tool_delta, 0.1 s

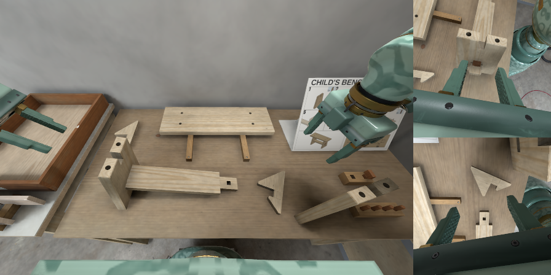R 284 306 219, -4 100 1, 24 2 -97, 78. L -345 266 207, 62 78 0, -2 1 -100, 46. Base. Head 0 52. Camera 1329, 0 79 62, 100 0 0

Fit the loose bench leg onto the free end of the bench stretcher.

R552510493499503497500 L500500500500500500500 B500500500
